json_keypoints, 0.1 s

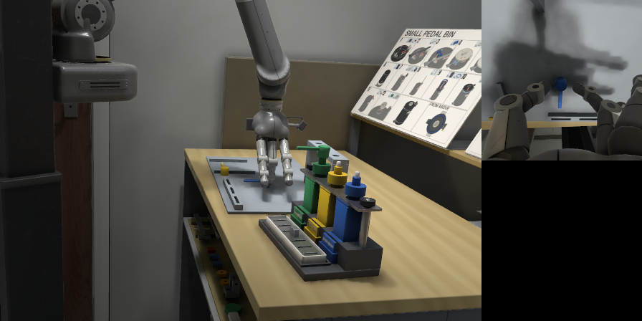R 503 -177 864, -1 -3 -100, -52 -85 3, 41, tips 0 -33 176, 30 124 157, 0 31 178, -30 119 162. Base. Camera -450 -1146 1234, 64 73 -24, 76 -65 6
{"arm": {"points": [504.9, -172.9, 984.2, 519.1, -150.7, 863.2, 487.2, -202.6, 865.3], "thumb": [0.0, -33.0, 175.8], "index": [30.3, 124.5, 156.8], "middle": [0.0, 31.2, 177.9], "ring": [-30.3, 118.8, 162.1]}, "base": [0.0, 0.0, 0.000]}

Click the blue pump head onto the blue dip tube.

{"arm": {"points": [504.7, -172.5, 979.6, 519.2, -150.3, 858.7, 487.2, -202.3, 860.7], "thumb": [0.0, -32.9, 175.9], "index": [30.3, 124.5, 156.7], "middle": [0.0, 31.4, 177.8], "ring": [-30.3, 124.4, 156.5]}, "base": [-0.1, 0.0, 0.000]}
